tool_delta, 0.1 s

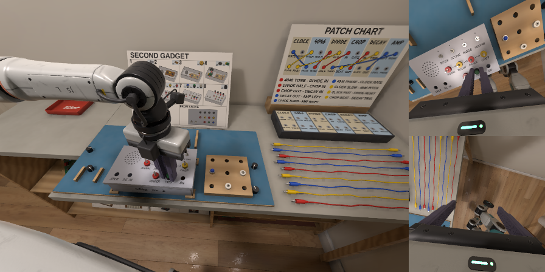R 437 204 22, 0 100 0, 3 0 -100, 128. L -98 375 232, 0 100 0, 94 0 -33, 16. Base. Camera 458, 0 70 71, 100 0 0

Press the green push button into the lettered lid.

R500499500 L499500498500500500484 B500500500
